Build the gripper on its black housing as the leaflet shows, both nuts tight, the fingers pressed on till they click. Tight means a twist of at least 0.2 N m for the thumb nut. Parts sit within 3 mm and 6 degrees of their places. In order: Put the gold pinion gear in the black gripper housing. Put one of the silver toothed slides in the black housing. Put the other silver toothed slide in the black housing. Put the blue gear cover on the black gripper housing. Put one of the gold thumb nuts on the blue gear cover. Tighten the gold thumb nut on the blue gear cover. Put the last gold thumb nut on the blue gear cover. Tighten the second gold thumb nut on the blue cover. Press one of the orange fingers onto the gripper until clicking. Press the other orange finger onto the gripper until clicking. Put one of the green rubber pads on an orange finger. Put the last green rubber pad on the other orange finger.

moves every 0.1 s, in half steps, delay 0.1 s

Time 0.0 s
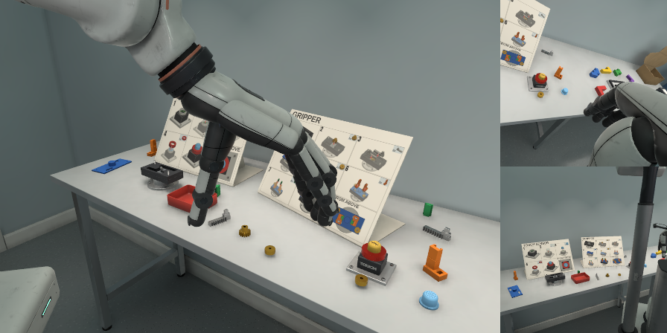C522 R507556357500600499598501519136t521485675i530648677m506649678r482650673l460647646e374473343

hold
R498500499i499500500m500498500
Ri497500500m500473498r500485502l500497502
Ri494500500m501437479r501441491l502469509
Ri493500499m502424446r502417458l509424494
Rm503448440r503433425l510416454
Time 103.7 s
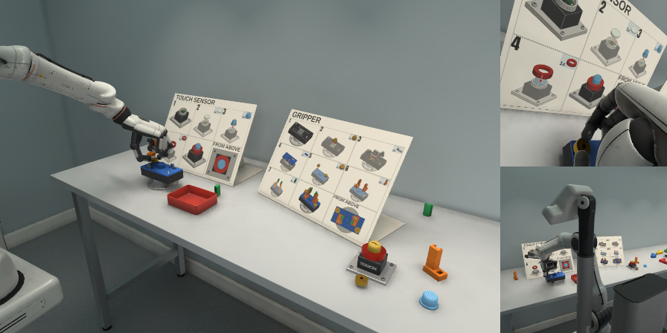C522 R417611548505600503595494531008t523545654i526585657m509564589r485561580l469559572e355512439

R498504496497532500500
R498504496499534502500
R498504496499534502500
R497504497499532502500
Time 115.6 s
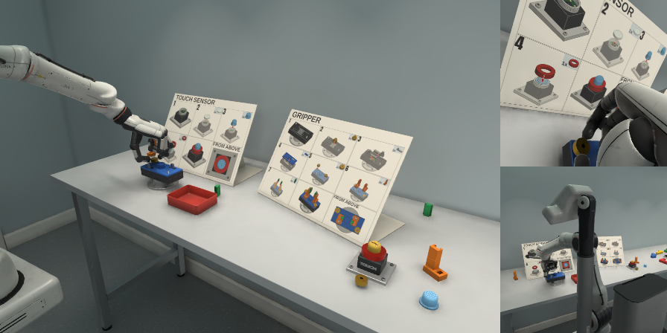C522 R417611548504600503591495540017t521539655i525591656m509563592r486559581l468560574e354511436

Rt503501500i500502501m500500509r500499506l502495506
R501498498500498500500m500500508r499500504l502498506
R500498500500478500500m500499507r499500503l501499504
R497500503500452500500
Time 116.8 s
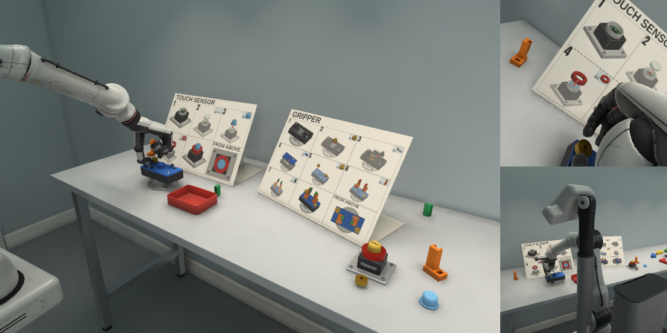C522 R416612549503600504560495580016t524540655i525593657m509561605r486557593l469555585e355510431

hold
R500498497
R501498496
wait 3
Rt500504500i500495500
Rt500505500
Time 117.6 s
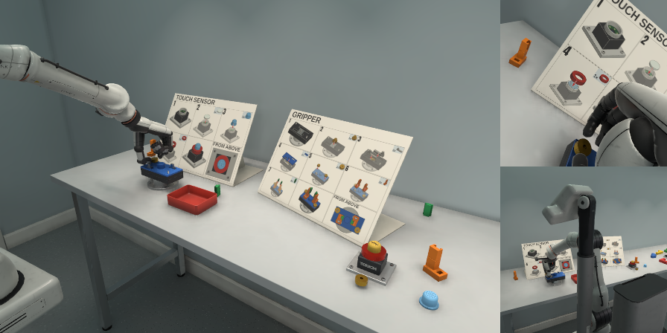C522 R417611549503600504560494580016t524540655i525593657m509561605r486557593l469555585e355510431

Ri500494500
Rt500498500i501494500
Rt500498499i501494499
Rt501502498i501497498
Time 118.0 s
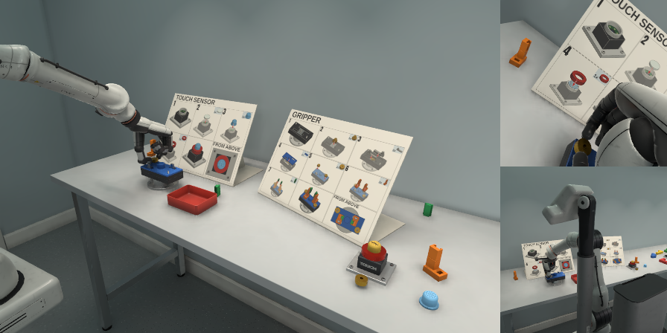C522 R417611549503600504560494580011t524542655i525586658m509561605r486557593l469555585e355510431

Rt502512495i502490494m500500497r500500497l501501497
Rt502519492i503483490m500499495r500500496l501501496
Rt502521491i504481489r500500496
Rt502522491i504480490m500500495r500500496l501501496
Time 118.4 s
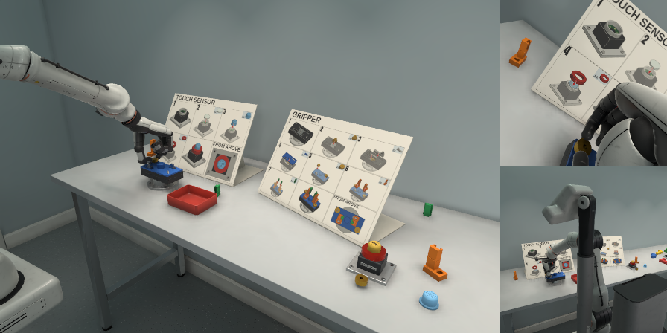C522 R417612549503600504560495580008t525543654i525584656m509561602r486557590l470556581e355510431

Rm500500495r500500496
Rt502522490m500500495r500501496l501501497
Ri502480489m500500496r500501496l500501497
R500498497500504500500m500500496r500501496l500501497
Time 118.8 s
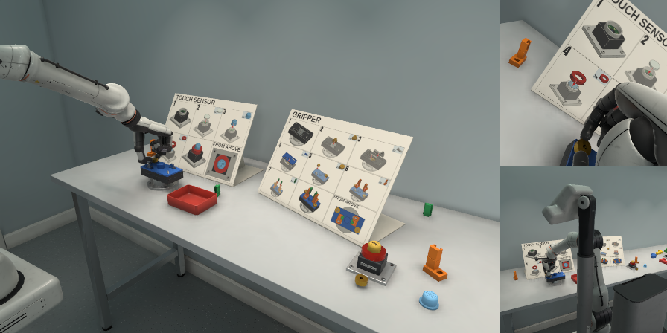C522 R417611549503600504560495580007t524544655i527584656m509561595r486558585l470558577e355510431

R498500496499516502500m500501496r500501496l500501497
R499500494499528502500
R499500494500532500500m500502498r499502498l500501498
R499500494500532500500
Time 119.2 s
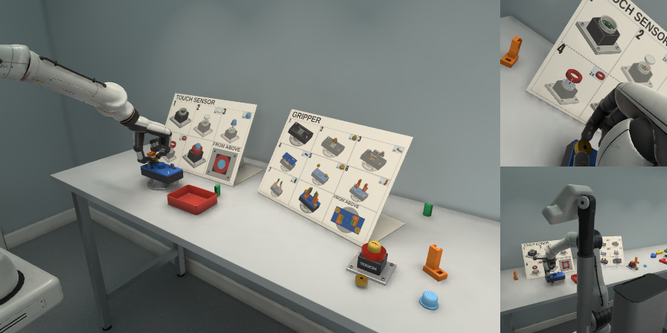C522 R417611549503600503571495571008t522544655i525584656m509562591r486559581l469559574e355510432

R498500493500532500500t506522489m500502498r499502498
R499502492498530499500
R501502493498524499500
R501502493499516502500
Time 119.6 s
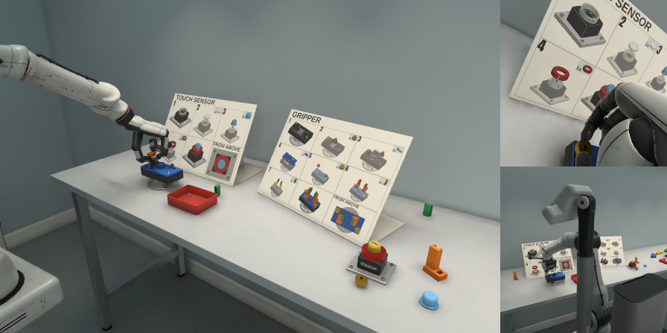C522 R416611549505600503584494554009t520544654i526584657m509564589r485561579l469560573e354510434

R500498497500500500500
hold
hold
Rt508522490
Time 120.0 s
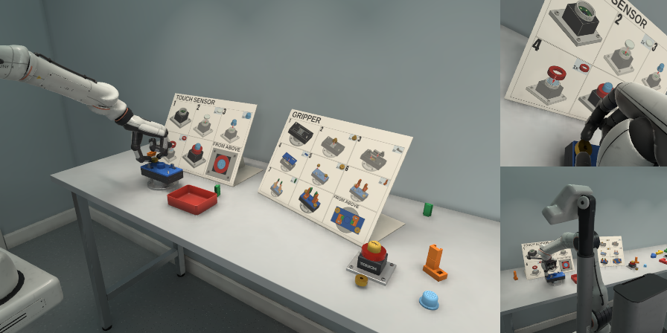C522 R416611549505600503584494553009t521544654i526584657m509564589r485561579l469560573e354510434

hold
Rt508521490i503481489
Rt504510496i501490495
Rt501500500i501500500
Rt500499500i500501500
Rt500498500i500502500
Rt500498500i499502500
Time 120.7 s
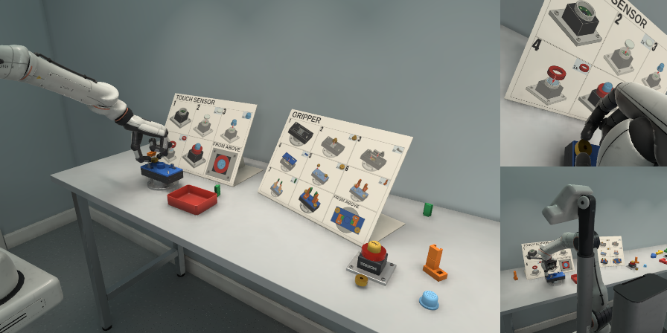C522 R416611549505600503585494553011t520543655i526586657m509564589r485561579l469560573e354510434

Rt500497500i500503500
Rt501492500i499511499m500498507r500497504l500500503
Rt503494500i499509499m500499508r500497509l501497507
Rt503498500m500500508r500497509l502495506
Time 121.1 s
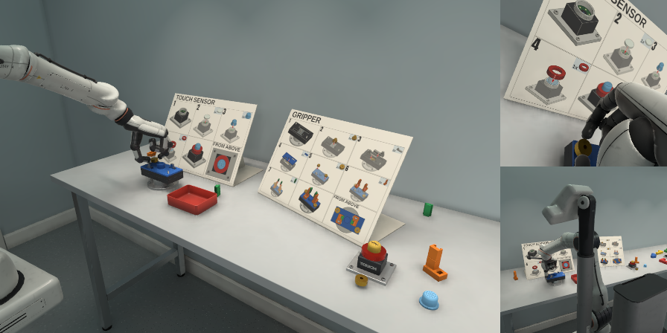C522 R416611549505600503585494553020t521537654i525594656m509563593r486559582l469559574e354510434

Ri499501500m499500508r500500503l501498506
R501494498t501501500m499499507r500500503l500500504
R501486498m500499506r500500503l500500504
R500474497
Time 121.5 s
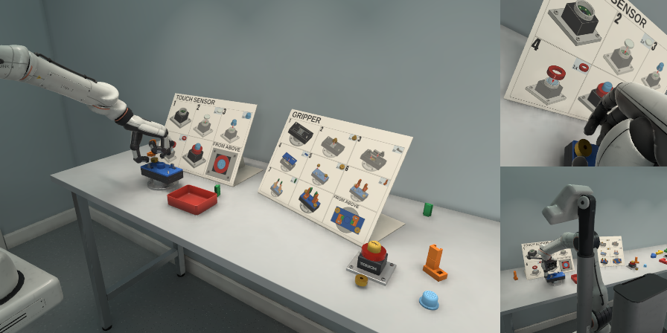C522 R417611549505600503585494553022t523536654i524597656m508562603r486557589l469556582e354510434

R500464497r500500503
R512460486500502500500r500500503l501500501
R528462469500506500500
R551460446500510500500
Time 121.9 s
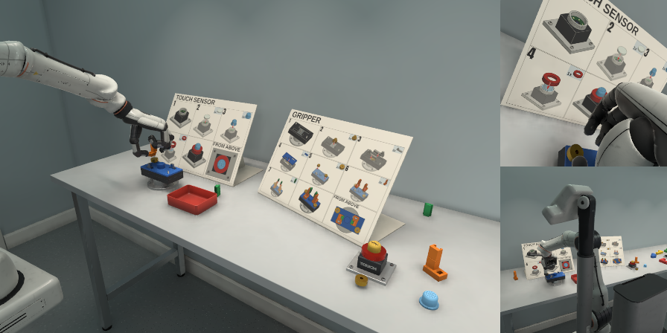C522 R418603547505600503585494552021t524537654i524597656m509562605r486557593l470555584e353509430

R572454427500514500500
R582454415500516500500
R587458408500518500500
R586468410500518500500
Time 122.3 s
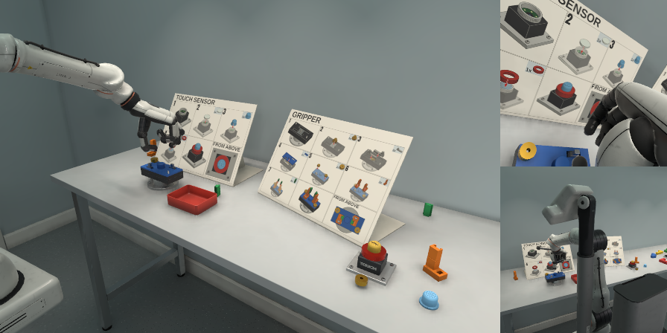C522 R434594531505600503590494542021t524537654i524597656m509562605r486557594l470555585e352508422

R587476411498518499500
R590480408498518499500
R590484408497518500500
R590488408497518497500
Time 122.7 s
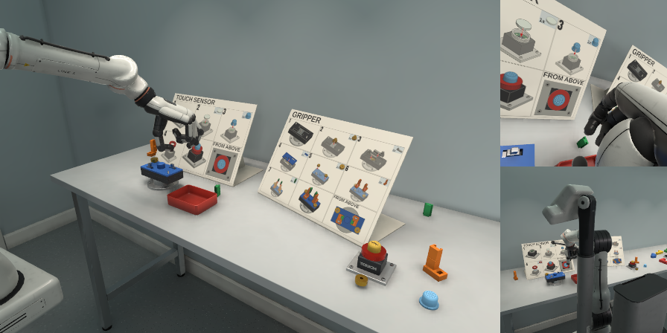C522 R453589511504600503595495530021t524537654i524597656m509562605r486557594l470555585e352508418

R591494407497518497500
R590498408498518499500
R590498408498518499500
R590500408497518497500
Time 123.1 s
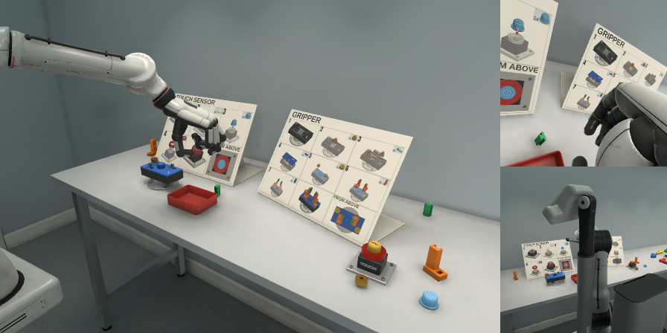C522 R472588491504600502598496517021t524537654i524597656m509562605r486557594l470555585e355508419

R590502408497518497500
R590504408498518496500
R588504410498518496500
R591506407498518499500
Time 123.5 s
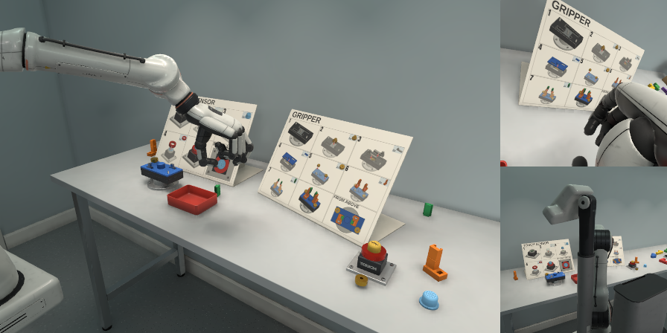C522 R492588470504600501600495504021t524537654i524597656m509562605r486557594l470555585e364509421

R588508410498518499500
R591510407498520496500
R591512410498520496500
R591516410497520497500
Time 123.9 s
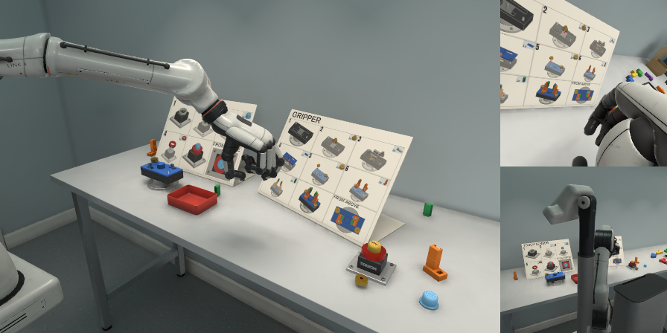C522 R511590450504600501599496490021t524537654i524597656m509562605r486557594l470555585e378513421

R588518410497520497500
R587522411498520496500
R590526408498520496500
R586534413500520497500
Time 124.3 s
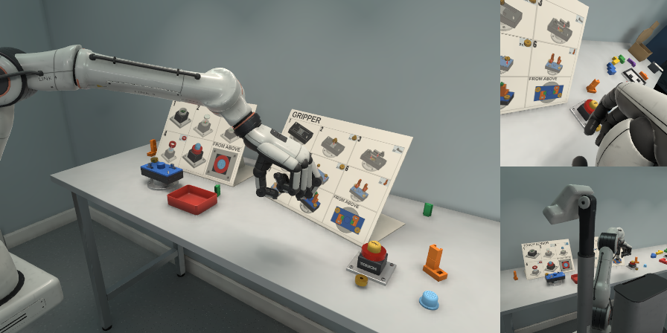C522 R531595430504600499597496476021t524537654i524597656m509562605r486557594l470555585e395522419

R583542416498520496500
R582554417497520497500
R580562420497520497500
R569566430498520496500
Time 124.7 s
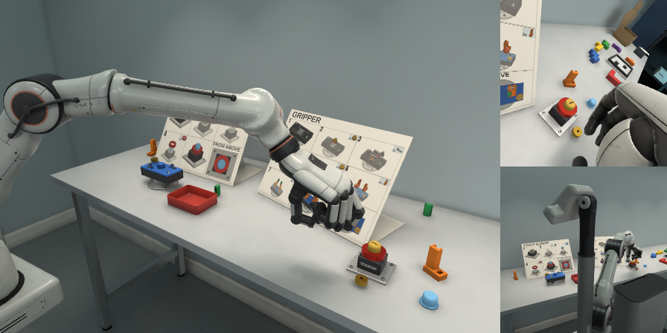C522 R548605411503600499592497462021t524537654i524597656m509562605r486557594l470555585e412537415

R557564444498516496500
R542550462498512496500
R527538473498508496500
R514522486
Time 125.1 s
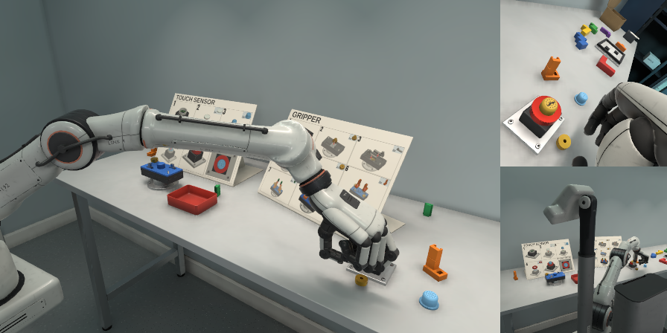C522 R560618399503600498588496452021t524537654i524597656m509562605r486557594l470555585e422550412

R505508497500502497500
hold
R499498502498500499500
hold
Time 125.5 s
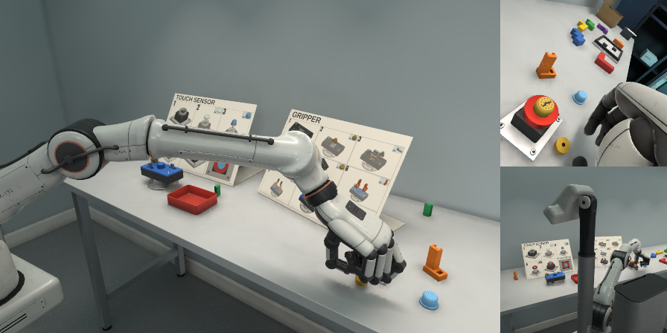C522 R561620398504600498587496451021t524537654i524597656m509562605r486557594l470555585e423551412

R499498502
hold
hold
R497496503
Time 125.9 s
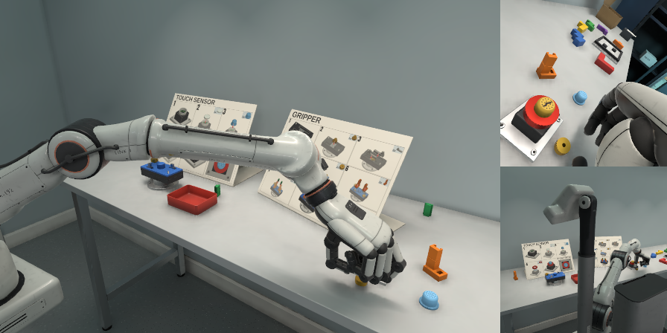C522 R561620398504600498587495451021t524537654i524597656m509562605r486557594l470555585e423551412

R496496505
hold
hold
hold
R508508512
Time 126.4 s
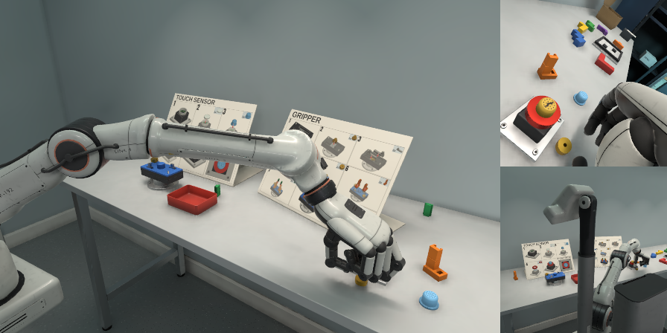C522 R561619399504600498587495451021t524537654i524597656m509562605r486557594l470555585e423551413

R516518524
R513528522
R505528509
R500526503500498497500
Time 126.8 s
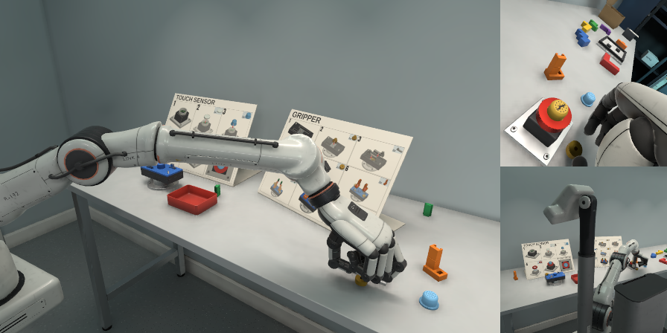C522 R564624403504600497587495451021t524537654i524597656m509562605r486557594l470555585e426557414

R497522500
R497508500
hold
hold
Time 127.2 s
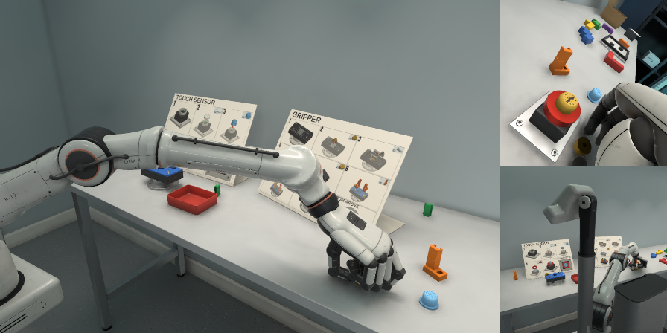C522 R564628403505600497588494452021t524537654i524597656m509562605r486557594l470555585e426556414

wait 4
R497498497
hold
hold
hold
Rt501505500i501495500
hold
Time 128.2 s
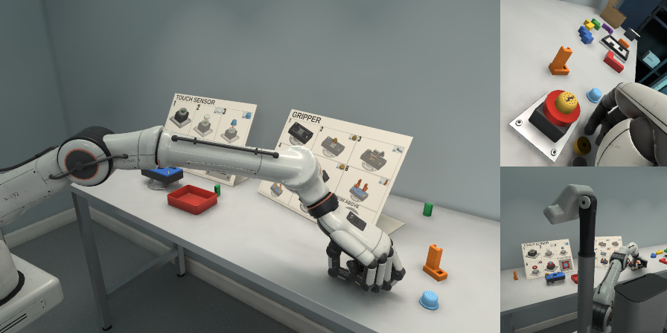C522 R564628403505600497588494452021t524537654i524596656m509562605r486557594l470555585e426556414

Ri501495500
Rt500502500i500495500
Ri500495500
Rt500502500i500495500
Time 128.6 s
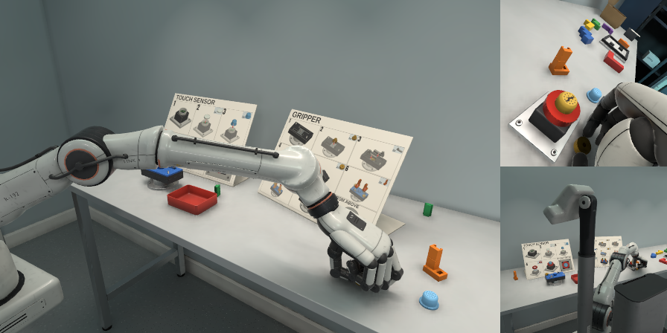C522 R564628403505600497588494452013t524542655i525589656m509562605r486557594l470555585e426556414

Rt500503500i501495500
Rt500499500i500499500
Rt500501499i500498499m500500499r500500499l500500499
Rt500504498i500496498m500499495r500500496l501500496
hold
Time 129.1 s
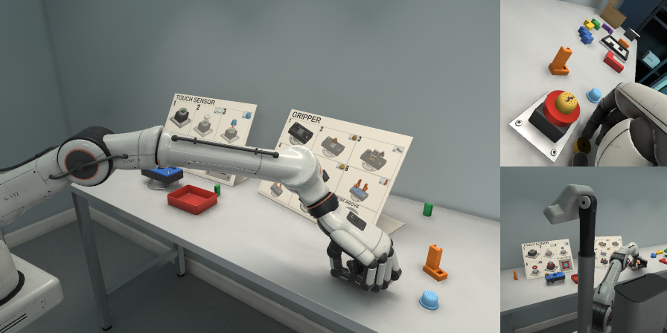C522 R564628403505600497588494452011t524542654i525586657m509562604r486557593l470555584e426556414

Rt501505499i501495498m500500495r500500496l501501496
R497492500m500500495r500500496l501501496
R497486500r500501496
R497470500m500500496r500501496l500501497
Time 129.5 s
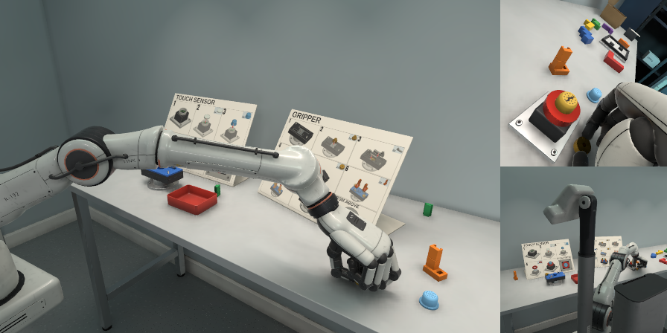C522 R564628403505600497587494452009t525543654i525586656m509561597r486557587l470556579e425556414

R497454500m500500496r500501496l500501497
R499456502
R497476500m500501496r500501496l500501497
hold
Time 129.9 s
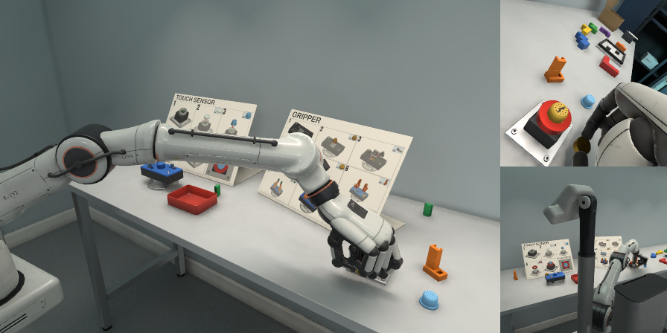C522 R564620403505600497587494452009t525543655i525586656m509561593r486558583l470558575e425555414

hold
Rt500505498m500502498r499502499l500501499
R489484504500498500500
R471464510500496500500
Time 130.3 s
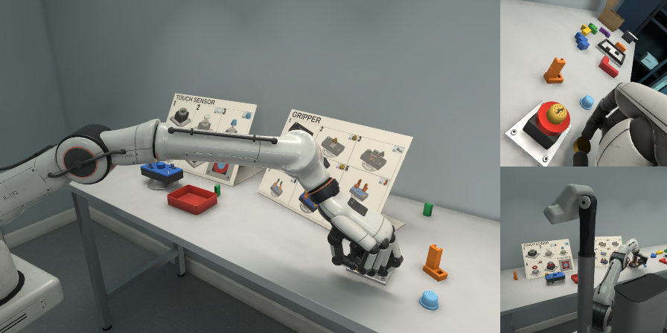C522 R563620403505600497588495452010t525543654i525586656m509564589r486560580l469559573e424554414

R448442522500492500500r500502499
R428430536500490500500
R416426547500488500500
R410432558500486503500
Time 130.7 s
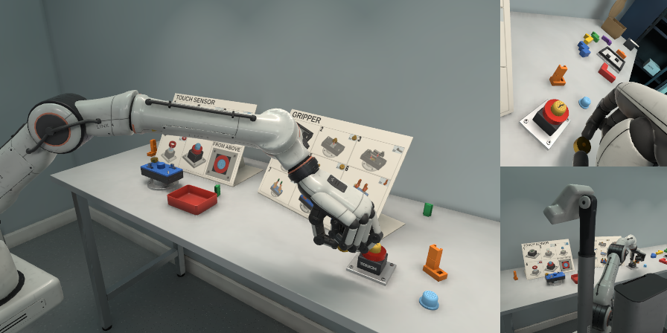C522 R550606411506600498591493459010t525544654i525586656m509564589r486561580l469559572e410534416

R408444569502484504500
R407456576502486504500
R406462581500486503500
R408468585500486503500
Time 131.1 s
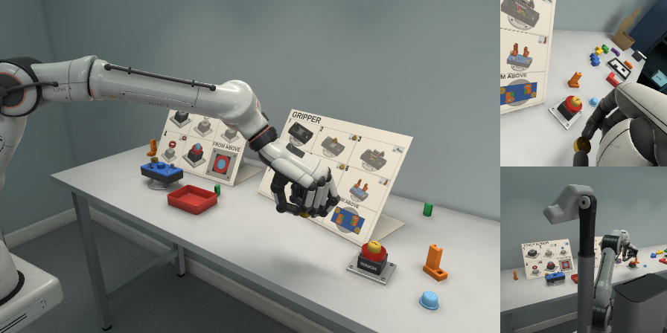C522 R530596427507600499595493469010t525544654i525586656m509564589r486561580l469559572e391519419

R410476586502486504500
R410480586502488504500
R408482588502488504500
R407482589501488506500
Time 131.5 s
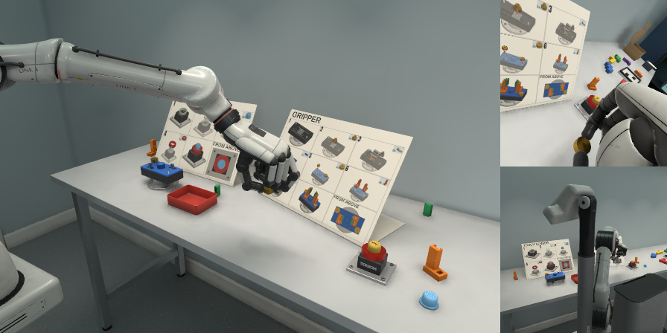C522 R511591446507600499597493478010t525544654i525586656m509564589r486561580l469559572e374512421

R408486588501488506500
R408488588502486504500
R408488588500486503500
R406490588500488503500
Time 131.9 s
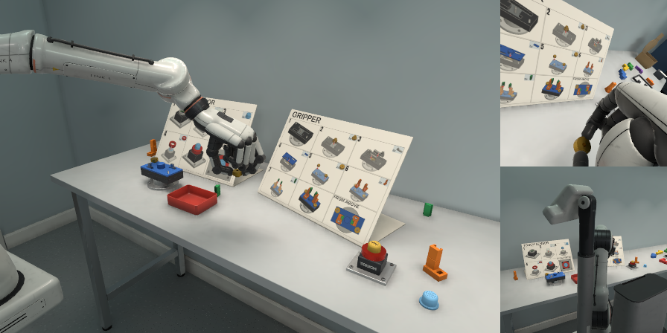C522 R491588465506600500599494488010t525544654i525586656m509564589r486561580l469559572e361509420

R404492589502488504500
R407494586502488504500
R407496586502488504500
R408498585502488504500
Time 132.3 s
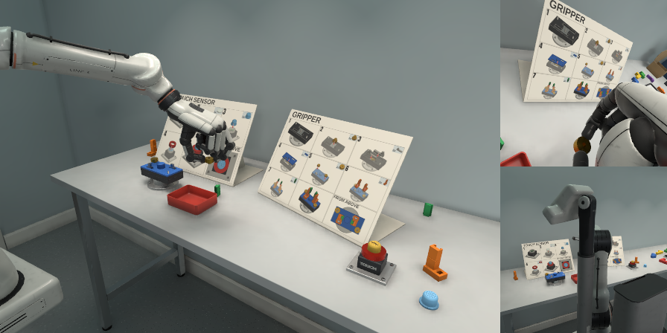C522 R471587484506600500600494496010t525544654i525586656m509564589r486561580l469559572e353508418

R406504588502486504500
R406512588502486504500
R409522583502488504500
R412536583502488504500
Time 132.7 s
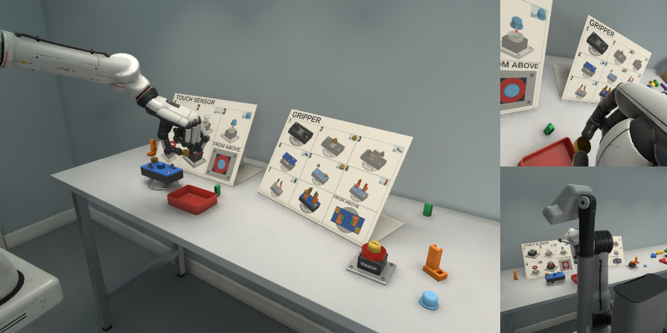C522 R451589503506600501600494505010t525544654i525586656m509564589r486561580l469559572e350507417

R424548575502488504500
R443556562500488503500
R460556545500492503500
R478544529503496503500
